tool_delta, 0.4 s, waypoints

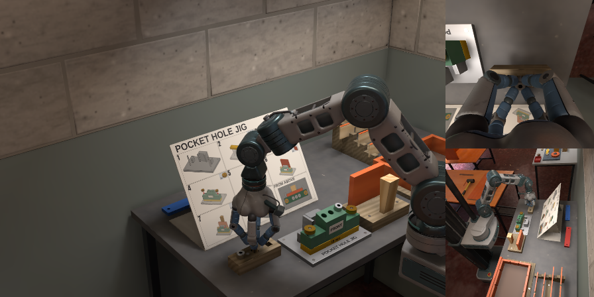R 53 858 1221, 0 100 0, -99 0 17, 16, tips 0 -17 156, 18 0 157, 0 18 157, -16 0 156. Base. Camera 926, -2 44 90, 100 4 0

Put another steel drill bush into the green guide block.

R457387420487488499486t500511494i483500492m500481490r516500491
